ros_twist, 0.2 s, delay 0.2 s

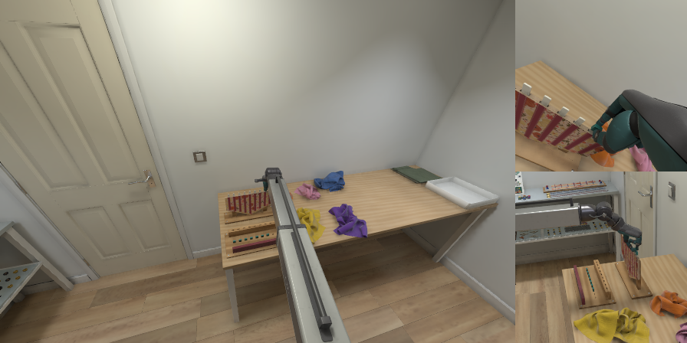R 907 -111 1021, 8 -1 -100, 99 -11 8, 0, tips 14 41 122, 17 60 122, 7 33 71, -8 29 65, -17 31 57. Base. Camera 42 150 1693, 83 -20 -51, -23 -97 0

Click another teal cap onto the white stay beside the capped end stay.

twist: {linear: {x: -0.002, y: -0.001, z: 0.010}, angular: {x: 0.00, y: 0.00, z: 0.00}}
gripper: {position: 0.005}
thumb: {thumb_x: 0.003, thumb_y: -0.061, thumb_z: -0.004}
index: {index_x: -0.007, index_y: 0.038, index_z: 0.005}
middle: {middle_x: 0.000, middle_y: 0.011, middle_z: 0.017}
ring: {ring_x: -0.005, ring_y: 0.000, ring_z: 0.020}
little: {little_x: 0.001, little_y: 0.000, little_z: 0.007}
cmd_vel: {linear: {x: 0.000, y: 0.000}, angular: {z: 0.00}}
